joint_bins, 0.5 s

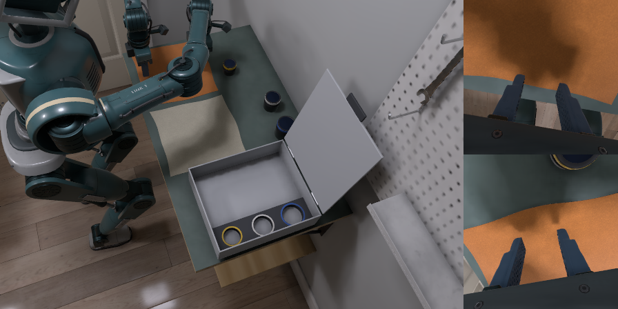R joints 91 -9 -99 59 -84 83 -112, 488 101 49, -1 0 -100, -3 -100 0, 42. L joints 97 38 -105 135 87 -79 95, 290 110 49, 0 1 -100, -3 -100 -1, 41. Torso joints 317. Base. Camera 167 -817 1119, 23 42 -87, 93 -36 7

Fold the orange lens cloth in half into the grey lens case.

124 127 126 126 126 125 127 96 123 126 125 127 121 130 130 95 128 128 128 128
